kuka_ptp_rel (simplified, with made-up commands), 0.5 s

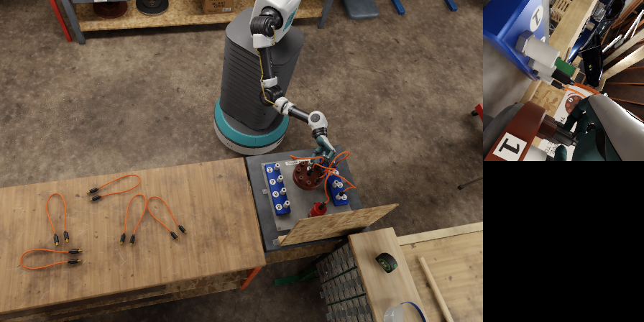R joints 37 24 76 -38 -48 -26, 616 -570 986, 10 -97 -20, 99 10 2, 12, tips 17 28 107, 17 66 108, 6 44 76, -10 40 65, -22 39 59. Torso joints 275. Base. Camera 605 -1418 2387, -18 42 -89, 82 56 10

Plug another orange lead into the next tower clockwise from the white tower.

PTP_REL {A1 0.23, A2 0.09, A3 0.26, A4 -0.09, A5 -0.31, A6 -1.80}
GRIP(12.2)
SET_middle({middle_x -0.9, middle_y -0.5, middle_z -0.6})
